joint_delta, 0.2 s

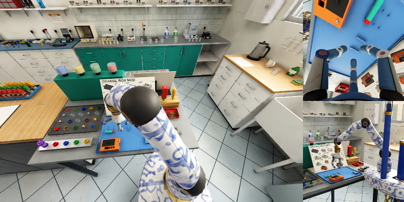R joints -55 30 -15 103 11 49 34, 391 313 91, -2 0 -100, 100 1 -2, 39, tips 0 -27 147, 24 14 146, -24 14 146. Torso joints 594. Base. Camera 19 144 718, 68 -6 -73, -9 -100 0

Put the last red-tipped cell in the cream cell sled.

R435548492422470492585501t500500500i500500500m500500500 B500500500
